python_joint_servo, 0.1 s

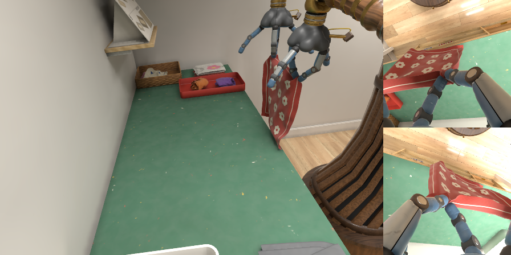R joints 49 97 -109 137 77 -64 24, 478 -130 304, 6 13 -99, 41 90 14, 0, tips 0 -11 179, 141 0 160, 0 8 176, -140 0 160. L joints 53 66 -96 137 66 -96 20, 469 106 291, 7 -12 -99, -46 88 -14, 0, tips 0 8 177, 139 0 161, 1 -12 179, -140 0 160. Torso joints 481. Base. Camera 867 926 644, 0 -85 -52, -99 7 -10
right.servo_j([0.862, 1.698, -1.905, 2.392, 1.341, -1.121, 0.417])
right.gripper.move(0.000)
right.move_thumb(0.000, -0.011, 0.179)
right.move_index(0.141, 0.000, 0.160)
right.move_middle(0.000, 0.008, 0.176)
right.move_ring(-0.140, 0.000, 0.160)
left.servo_j([0.919, 1.149, -1.681, 2.392, 1.144, -1.671, 0.355])
left.gripper.move(0.000)
left.move_thumb(0.000, 0.008, 0.177)
left.move_index(0.139, 0.000, 0.161)
left.move_middle(0.001, -0.012, 0.179)
left.move_ring(-0.140, 0.000, 0.160)
torso.move(0.481)
base.move(0.000, 0.000, 0.000)

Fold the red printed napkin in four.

right.servo_j([0.863, 1.697, -1.907, 2.400, 1.337, -1.124, 0.423])
right.move_thumb(0.000, -0.006, 0.176)
right.move_middle(0.000, -0.001, 0.171)
left.servo_j([0.920, 1.147, -1.684, 2.400, 1.143, -1.675, 0.361])
left.move_thumb(0.000, 0.003, 0.174)
left.move_index(0.140, 0.000, 0.160)
left.move_middle(0.000, -0.003, 0.174)
